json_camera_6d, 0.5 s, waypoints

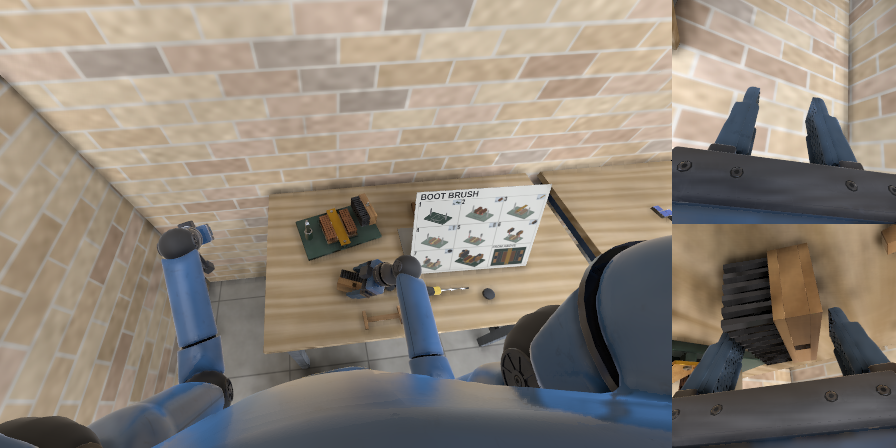R 62 192 886, -56 32 76, -27 80 -54, 80. L -414 33 819, -27 -6 96, -91 35 -23, 46. Base. Head -11 56. Camera 879, 0 -56 -83
{"right": {"position": [0.062, 0.192, 0.886], "rotation": [0.779, 0.513, 0.361, -0.273, 0.796, -0.540], "gripper": 0.080}, "left": {"position": [-0.414, 0.033, 0.819], "rotation": [0.325, 0.934, 0.148, -0.907, 0.352, -0.231], "gripper": 0.046}, "base": [0.000, 0.000, 0.000], "head": [-0.193, 0.977]}

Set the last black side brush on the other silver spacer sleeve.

{"right": {"position": [0.063, 0.191, 0.885], "rotation": [0.781, 0.511, 0.358, -0.276, 0.798, -0.536], "gripper": 0.040}, "left": {"position": [-0.414, 0.033, 0.819], "rotation": [0.327, 0.934, 0.147, -0.907, 0.353, -0.230], "gripper": 0.046}, "base": [0.000, -0.001, 0.000], "head": [-0.191, 0.977]}
